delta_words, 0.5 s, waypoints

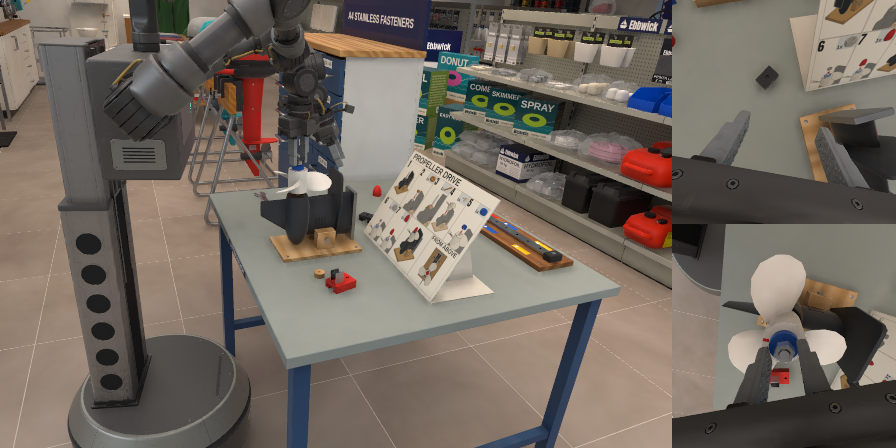R -79 404 1302, 1 100 0, 65 0 76, 29. L 39 455 1497, 42 91 -3, -7 0 -100, 72. Base. Camera 676, 2 41 91, 100 -6 0

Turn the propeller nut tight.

R right 0 ccw 27 close 29 L right 0 B500500500
